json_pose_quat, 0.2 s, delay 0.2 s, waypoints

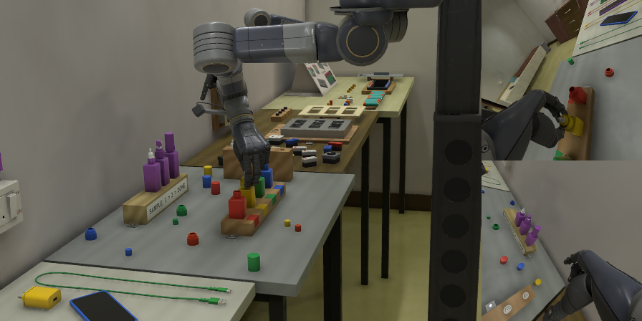R 541 -220 244, 0 0 -100, 88 48 0, 72, tips 15 -12 123, 15 105 124, 6 44 75, -10 40 67, -22 39 60. L 368 121 96, 0 1 -100, 64 -77 -1, 9, tips 4 -37 122, 23 -63 125, 6 -58 123, -10 -43 56, -22 -42 51. Base. Camera -116 1641 576, 30 -92 -26, -95 -30 -4
{"right": {"position": [0.541, -0.220, 0.244], "rotation": [0.001, 0.511, 0.860, 0.002], "gripper": 0.072, "thumb": [0.015, -0.012, 0.123], "index": [0.015, 0.105, 0.124], "middle": [0.006, 0.044, 0.075], "ring": [-0.010, 0.040, 0.067], "little": [-0.022, 0.039, 0.060]}, "left": {"position": [0.368, 0.121, 0.096], "rotation": [0.004, -0.941, -0.339, 0.000], "gripper": 0.009, "thumb": [0.004, -0.037, 0.122], "index": [0.023, -0.063, 0.125], "middle": [0.006, -0.058, 0.123], "ring": [-0.010, -0.043, 0.056], "little": [-0.022, -0.042, 0.051]}, "base": [0.000, 0.000, 0.000]}

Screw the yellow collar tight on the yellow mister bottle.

{"right": {"position": [0.536, -0.219, 0.234], "rotation": [0.001, 0.511, 0.859, 0.001], "gripper": 0.054, "thumb": [0.015, -0.001, 0.124], "index": [0.015, 0.090, 0.125], "ring": [-0.010, 0.040, 0.066], "little": [-0.021, 0.039, 0.060]}, "left": {"position": [0.369, 0.120, 0.095], "rotation": [0.001, -0.940, -0.341, -0.001], "gripper": 0.000, "thumb": [0.015, -0.044, 0.119], "index": [0.023, -0.058, 0.123], "middle": [0.006, -0.059, 0.123], "ring": [-0.010, -0.041, 0.058], "little": [-0.021, -0.041, 0.052]}}
